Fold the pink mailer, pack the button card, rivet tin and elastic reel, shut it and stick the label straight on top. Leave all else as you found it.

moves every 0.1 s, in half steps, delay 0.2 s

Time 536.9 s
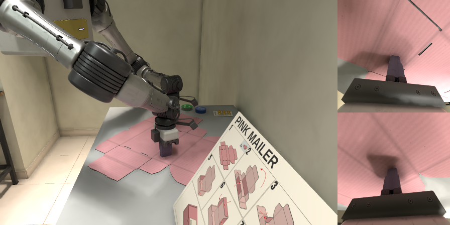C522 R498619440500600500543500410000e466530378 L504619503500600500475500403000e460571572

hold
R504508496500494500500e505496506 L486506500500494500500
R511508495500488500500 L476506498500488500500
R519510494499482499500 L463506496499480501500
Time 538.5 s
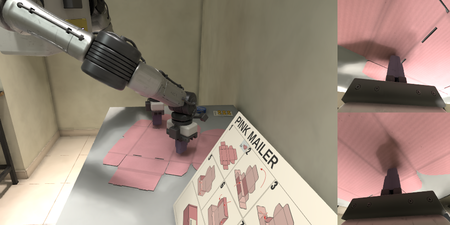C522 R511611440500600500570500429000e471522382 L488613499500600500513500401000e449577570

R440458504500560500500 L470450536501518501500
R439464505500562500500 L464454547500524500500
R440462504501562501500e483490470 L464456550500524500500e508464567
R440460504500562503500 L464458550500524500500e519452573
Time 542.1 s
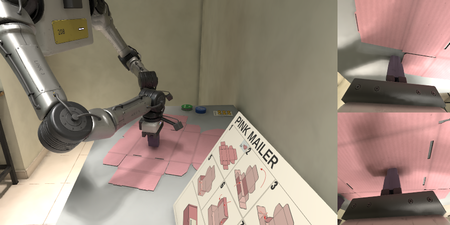C522 R487618454501600507475507403000e439565385 L477619520500600500475500403000e447563595

R500516500 L496504484500500500500
L494502479
R499516499 L495490483
L498476489
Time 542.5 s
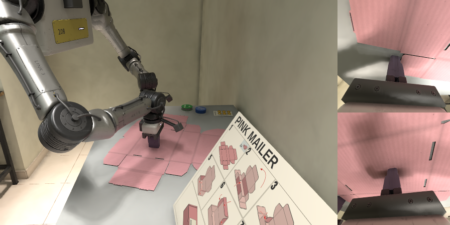C522 R487619454502600507475507403000e439565385 L476619518500600501475501403000e447565593

L496460484494500500500
L494450476489500502500
L491452464483500505500
L489460456479500506500
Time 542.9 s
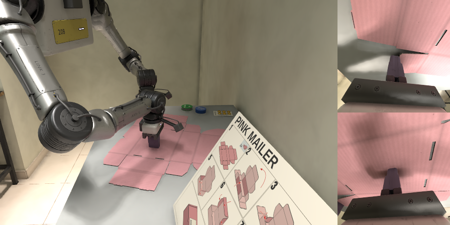C522 R488619454502600506476507403000e439565385 L476612516499600498475498403000e448564594

L485476443481500504500
L483490431487500501500
L481498430e510530447
L484502436
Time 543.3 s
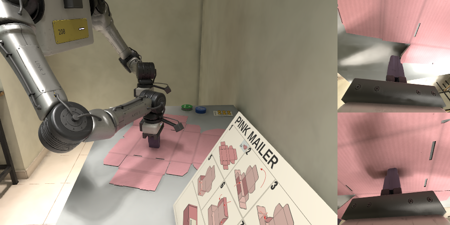C522 R488619454502600507476507403000e439565385 L473606504497599487476486404000e449567589

L485512440
L486524447
L489536459
L490542469
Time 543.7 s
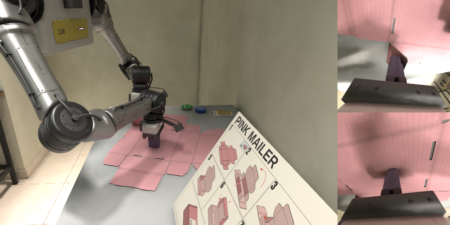C522 R488619454502600507476507403000e439565385 L470609493497599487476486404000e450573577

L492540480
L495534489
L497520497
hold
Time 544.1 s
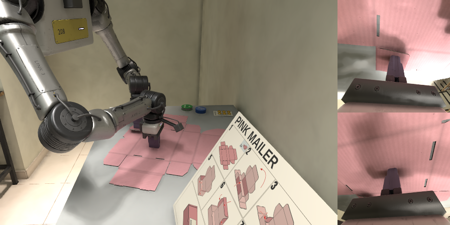C522 R488619454502600507476507403000e439565385 L469617488497599487476486404000e448576572

hold
L501478504
L510444507
L535420511504500499500
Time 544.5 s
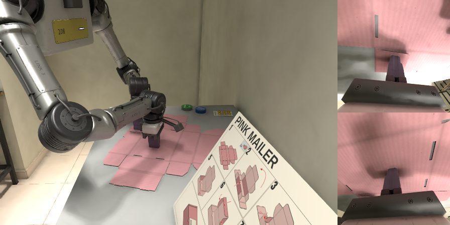C522 R488619454502600507476507403000e439565385 L469616488497599487476486404000e448576573

L558420515507500499500
L580444524507500499500
L591474533506500500500
L601490540506500500500
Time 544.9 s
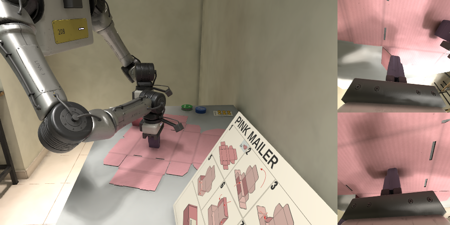C522 R488619454502600507476507403000e439565385 L480601491498599490475490404000e457572572

L606494543506500497500
L609498540506500497500e548464510
L609504538506500497500
L608516536507500499500
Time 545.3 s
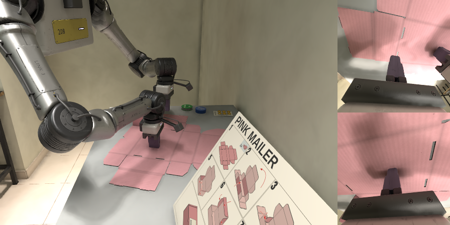C522 R488619454502600507476507403000e439565385 L503599499498600494475494403000e467565574

L601532535507500499500
L583554527506500497500
L562568519506500497500
L531568510
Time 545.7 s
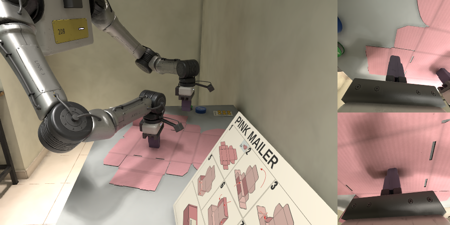C522 R488619454502600507476507403000e439565385 L524606506499600499475498403000e475561571

L508558503
L496544501
L494528497
L496514493
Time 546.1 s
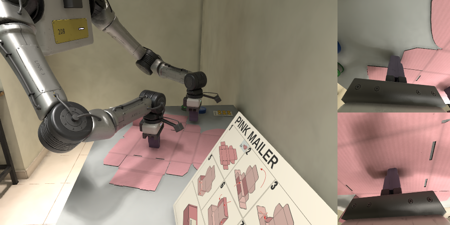C522 R488619454502600507476507403000e439565385 L529618507499600500475500403000e474563568

L495506489
L495504486
L494502481
L493490484
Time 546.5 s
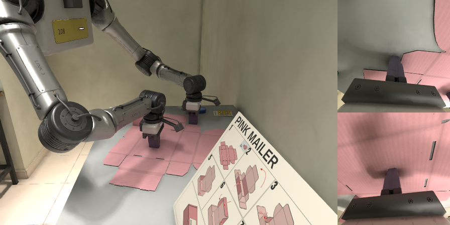C522 R488619454502600507476507403000e439565385 L528619506500600501476501403000e474564566

L495476489
L492460483493502501500
L491452476489502502500
L488456467483500505500
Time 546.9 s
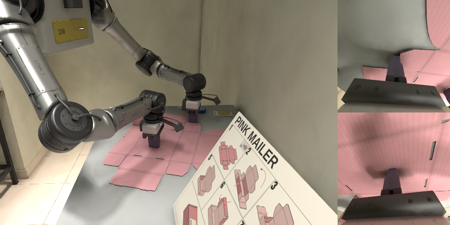C522 R488619454502600506475507403000e439565385 L528615504500600500476500403000e475563566

L486464456480500505500
L481478444483502505500
L478492433489502502500
L480502431
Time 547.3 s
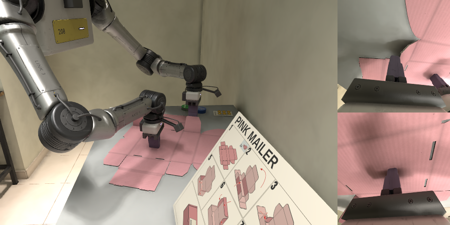C522 R488619454502600506475507403000e439565385 L526606496497599489475488404000e475563565

L482504437
L484514441
L485524446
L487536457
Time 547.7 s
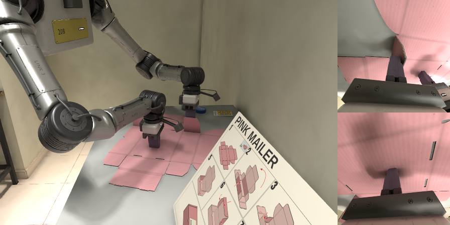C522 R488619454502600507475507403000e439565385 L522607482497599487475486404000e476566555

L490542469
L492542480e498506480
L495536489
L497520497
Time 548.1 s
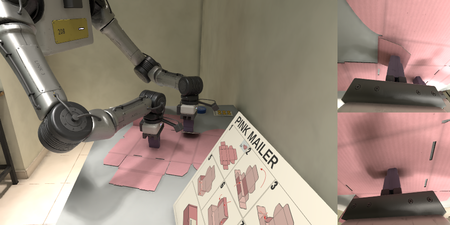C522 R488619454502600507475507403000e439565385 L520616475497599487475486404000e475568548

hold
hold
L497478506
R497510500 L493444512
R497482500 L475420526503500500500
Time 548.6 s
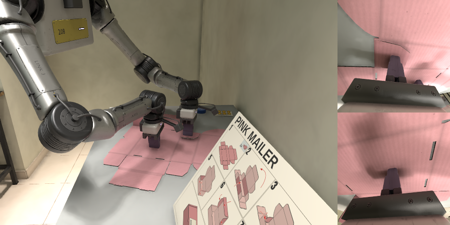C522 R488619454502600507475507403000e439565385 L520617475497599487475486404000e475568548

R499446493 L454422532507500499540
R507420461496500501500 L436450505507500499540
R518418423493500501500e512452442 L427484472507500499540
R529434391491500503500 L418510459510500502540
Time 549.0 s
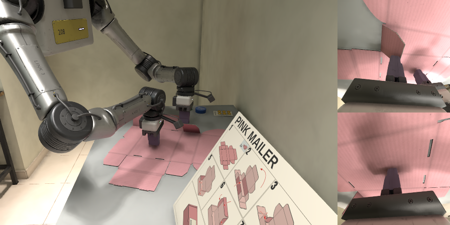C522 R487611453501600507475507403000e441562381 L513602480498599490475489404000e474567555

R534454378491500503500 L418528465514500506540
R538478380 L436550481515500508540
R542496384 L461564493511500506536
R546510388 L483562499506500503500
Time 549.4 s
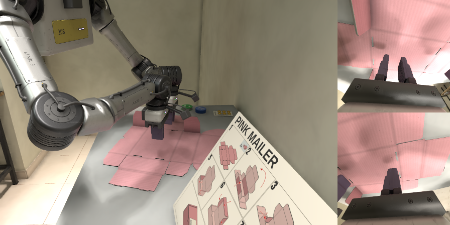C522 R495599427500600501475501403000e439551367 L495607472495600499475498403039e469572548

R543516402 L494550500
R525512441 L501536501
R511504479 L500528503
L499522501
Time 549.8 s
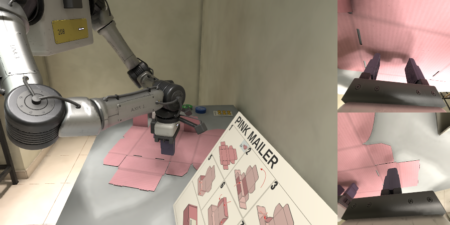C522 R502601408500600501475501403000e436547360 L493617472494600502476500403066e466574547

L499522501
L499524501
hold
R499500499
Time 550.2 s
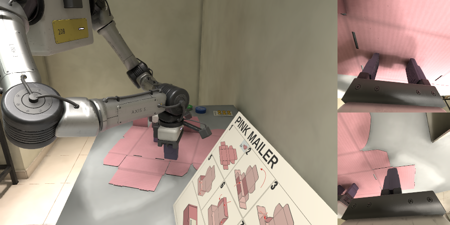C522 R503601408500600501475501403000e436547361 L493618472495600501476500403066e466574547

L499524501501500504500
hold
hold
hold
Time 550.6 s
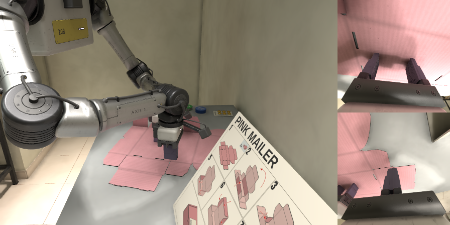C522 R503601408500600501475501403000e436547360 L493618472495600501475500403066e466574547

hold
R497498497
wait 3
R502538496
R502574493e499520517
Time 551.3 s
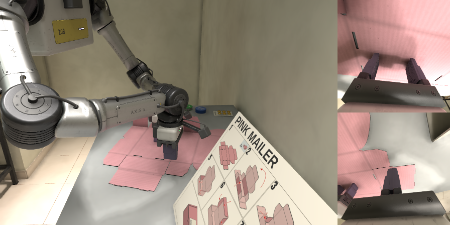C522 R502601407500600501475501403000e436547360 L493618472495600501475500403066e466574547

R499580496
R500564494
R500544500
R500528500
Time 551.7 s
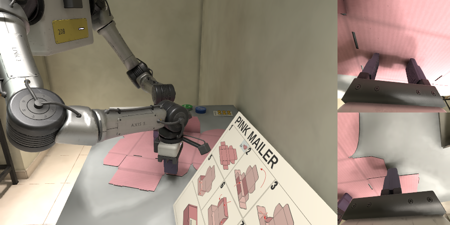C522 R503616407500600501475501403000e435551364 L493618472495600501475500403066e466574547

R501514504
R503504509
R504502516
R504500519
